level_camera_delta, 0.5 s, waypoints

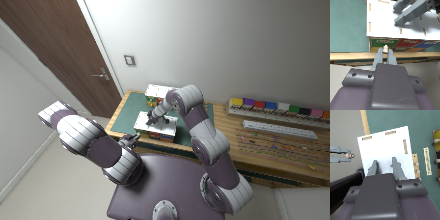R -117 694 414, -51 85 12, 22 -1 98, 40. L -190 717 305, 35 63 70, 92 -8 -39, 16. Base. Camera 870, 0 81 59, 100 0 0

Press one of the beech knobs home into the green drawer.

R501513498500500498501 L501522499483480485484 B500500500
